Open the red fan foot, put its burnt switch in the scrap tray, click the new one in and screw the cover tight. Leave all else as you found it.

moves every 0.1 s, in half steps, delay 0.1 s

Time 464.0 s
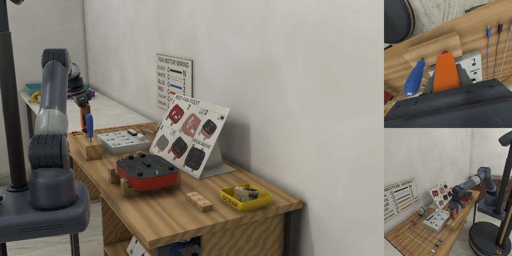C515 R382623729523597511459499591042e378545640

R501498496500500500490
R501498498500500500490
hold
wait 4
R499496496
hold
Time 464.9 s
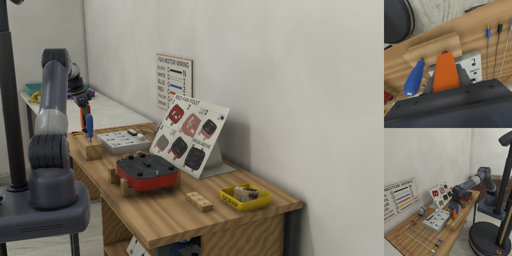C515 R382623729523597511459499591042e378545640

hold
hold
R501490496
R501482496
R501470496
R501462496
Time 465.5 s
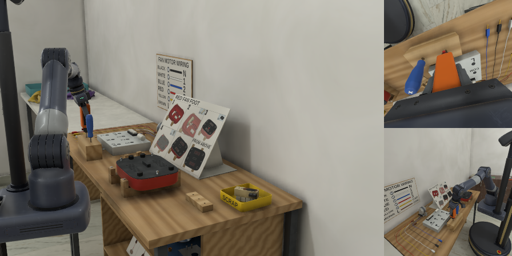C515 R382621729523597512459499591042e379544639

R499452496
R499448496
R499448496
R501448498
R510440497497496501500
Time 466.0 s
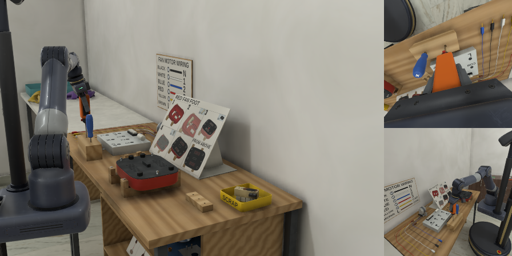C515 R382609729523597511459499591042e379543638

R523438496497492501500
R549444477495486502500
R569458457493482502500
R581476440491478501500
R582492432490478503500
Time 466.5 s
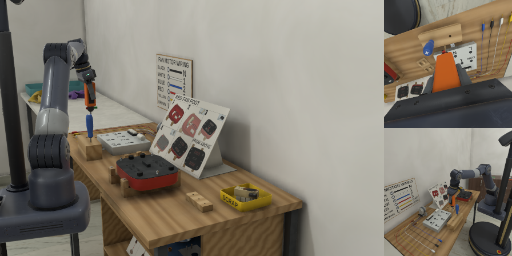C515 R394595722520597509449503586042e385536630

R583498426490478503500
R576498421489476502500
R571498415489474502500
R568500412488472504500
R562500408486472503500
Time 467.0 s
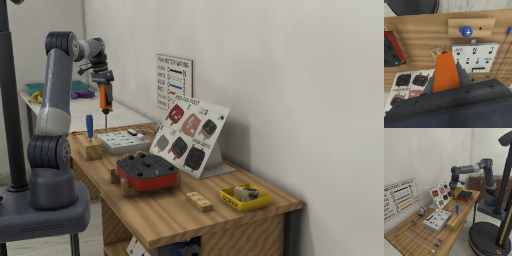C515 R415595701516599504430508571042e393527613

R558502404486470503500
R555502403486468503500
R553502402486468503500
R550502399486468503500
R547502400484466503500
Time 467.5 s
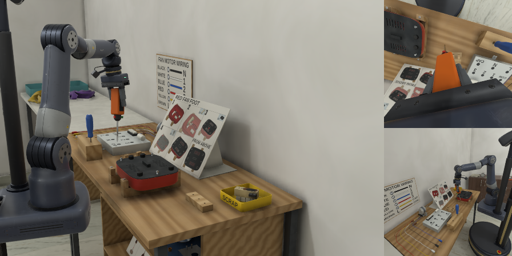C515 R430596675511599495412512545042e394522597

R545504399484466503500
R546504398484466503500
R547504396484466503500
R546504398483466505500
R548504398485468505500
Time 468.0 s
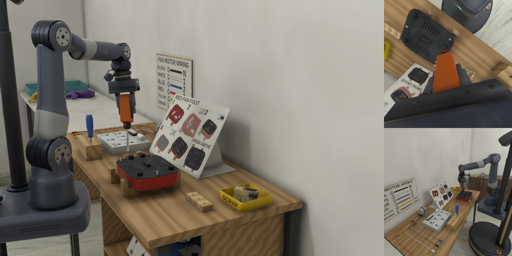C515 R442598647510598485402512513042e392520585

R548504398486470503500
R548504398487470502500
R550502399487470502500
R552502400487472502500
R552504400487474502500
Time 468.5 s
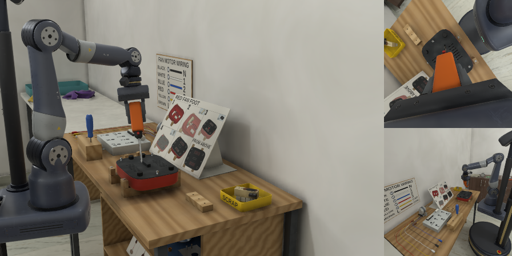C515 R455600619511597477402508483042e387519578

R552504400487476502500
R553508402487476502500
R547530413487478502500
R536556430489480500500
R520580458491480501500
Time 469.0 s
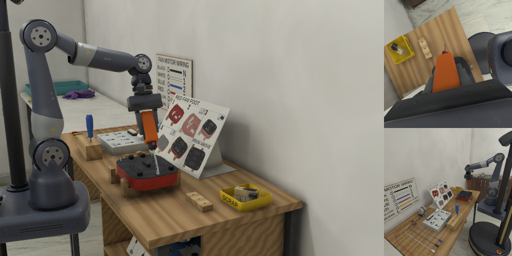C515 R467606594515594470408502461042e388519578

R504590484491482501500
R497576503494490500500
R493558512
R493536514
R491518514500500500500
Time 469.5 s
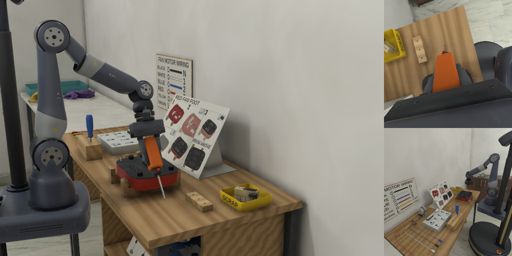C515 R467626592517593467413499451042e397520582

R491510514
R493508512
R495504507
hold
hold
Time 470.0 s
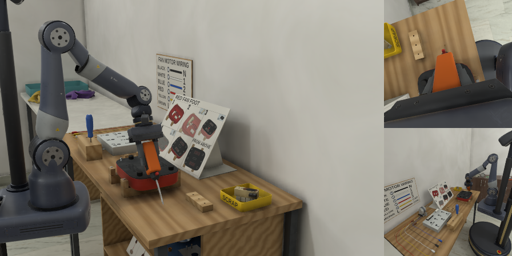C515 R466629595517593467413499451042e398520583

hold
R508476484
R518452468504500501500
R517428466511500506500
R515414471516500510500
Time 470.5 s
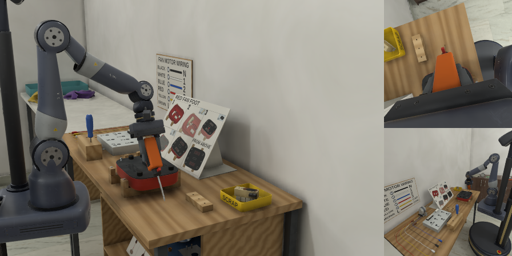C515 R468622591516594470413499451042e395520581

R513404477521500512500
R512404485525498513500
R508418503528498517500
R503438520530500517500
R500460534530500517500
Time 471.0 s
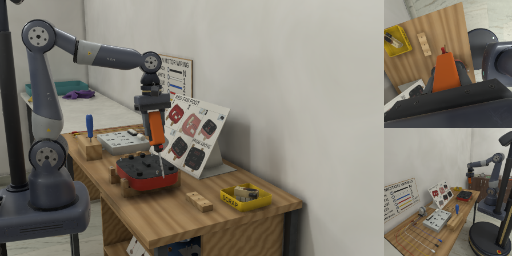C515 R471597589502600496413499451042e389519577

R498478540530500517500
R496492541526500516500
R494496540521500512500
R496498535518500509500
R496500524512500507500
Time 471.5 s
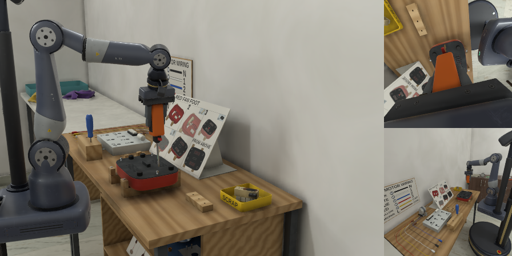C515 R470595600489598519413500451042e394520578

R498500512
hold
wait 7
R498498499
hold
hold
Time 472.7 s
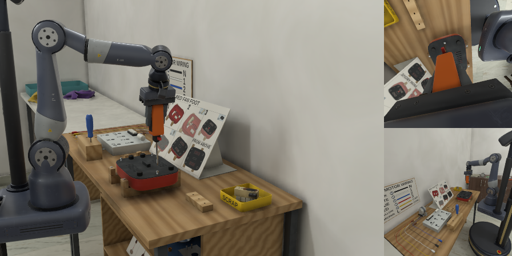C515 R470595602487597521413499451042e395520578

hold
R495502507
R491504512
hold
R497498501
hold
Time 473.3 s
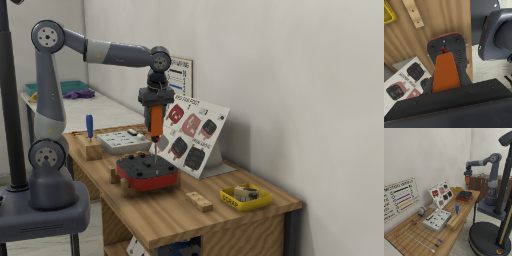C515 R469596603487597521413499451042e395520578

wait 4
R505508491502502501500
R509520486504504501500
R506524489
R499520496
R499512497
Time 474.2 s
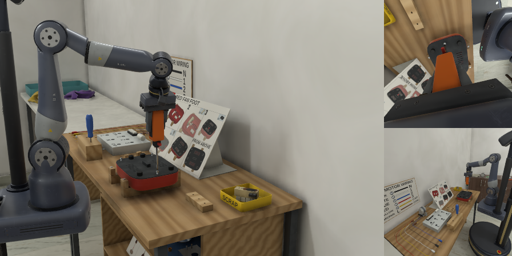C515 R470600602487596523412500452042e397520578

R501514498
R500516500
R498518499
R497518501
hold
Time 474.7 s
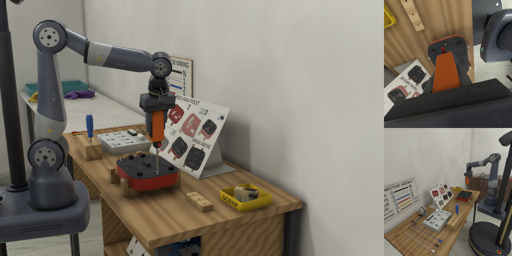C515 R470600601487597522412499452042e397520578

hold
hold
R500518500
hold
hold
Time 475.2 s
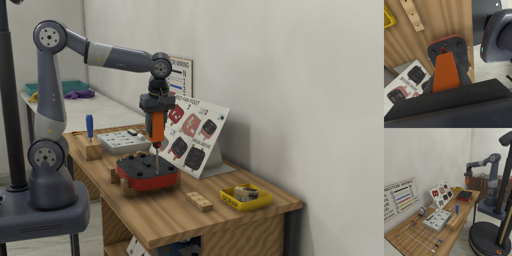C515 R470601601487597522412499452042e397520578

R502518501
hold
R497518501
hold
hold
